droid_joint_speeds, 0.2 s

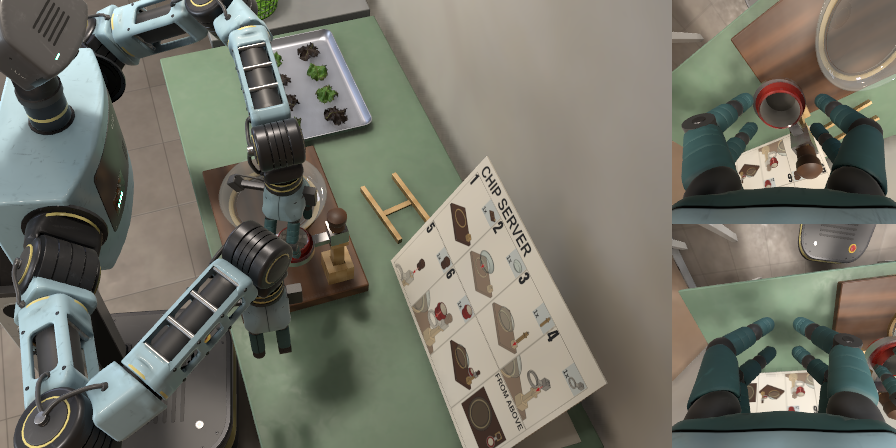R joints 142 77 -122 125 -70 99 130, 361 -300 200, 0 1 -100, -12 99 1, 18, tips 19 -17 131, 19 17 131, -19 17 131, -19 -17 131. L joints 118 -5 -101 79 -63 85 152, 403 -104 189, 4 2 -100, 30 95 4, 63, tips 19 40 131, 19 -40 131, -19 -39 131, -19 39 130. Torso joints 668. Base. Camera 413 -819 1200, 5 58 -81, 100 -8 1

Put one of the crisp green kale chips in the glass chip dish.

[0.00, 0.00, 0.00, 0.00, 0.00, 0.00, 0.00, 0.84, 0.000, 0.000, 0.000, 0.000, 0.000, 0.000, 0.000, 0.000, 0.000, 0.000, 0.000, 0.000, -0.06, -0.34, 0.00, -0.49, -0.02, 0.09, -0.21, 0.44, 0.000, 0.000, 0.000, 0.000, 0.000, 0.000, 0.000, 0.000, 0.000, 0.000, 0.000, 0.000, 0.000, -0.036, 0.044, 0.08]
